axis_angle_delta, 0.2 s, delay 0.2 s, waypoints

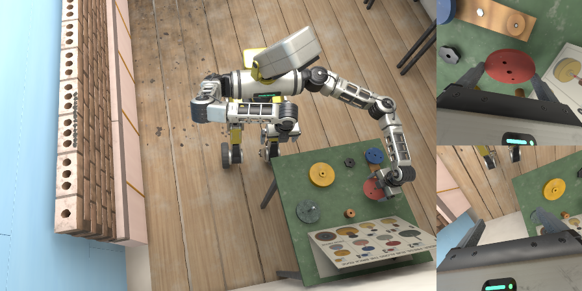R 341 9 357, 0 0 -100, 0 100 0, 110. L 496 473 86, 2 -7 -100, 98 18 0, 99. Base. Camera 783 -216 1401, -39 -1 -92, 6 100 -3

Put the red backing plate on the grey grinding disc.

right position: 0.0 0.0 0.0
left position: 3.5 -8.2 3.0; rotation: -0.57 -0.02 -0.82 12.1; gripper: 8.9
base: 0.0 0.0 0.0
